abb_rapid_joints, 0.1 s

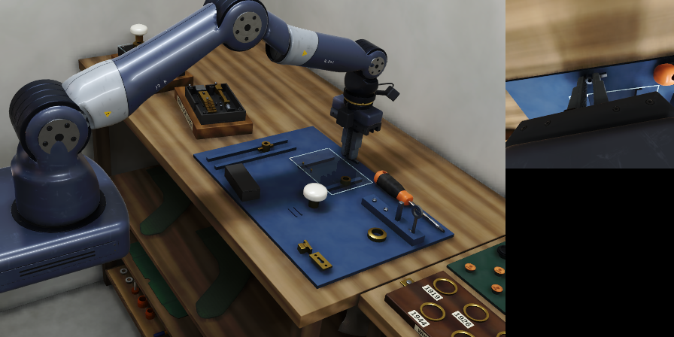R joints 1 72 34 0 74 -10, 713 -14 27, 0 0 -100, 15 -99 0, 13. Torso joints 526. Base. Camera -147 -972 755, 45 72 -53, 87 -50 7
MoveAbsJ [1.4,71.9,34.0,0.2,74.0,-10.2], vmax, fine, tool0;
g_MoveTo 12.8;
Set_torso [526.5];
Set_base [0.0,0.0,0.0];

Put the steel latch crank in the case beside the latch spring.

MoveAbsJ [1.3,71.8,33.8,0.2,74.4,-10.2], vmax, fine, tool0;
g_MoveTo 0.0;
Set_base [-0.2,0.1,0.0];
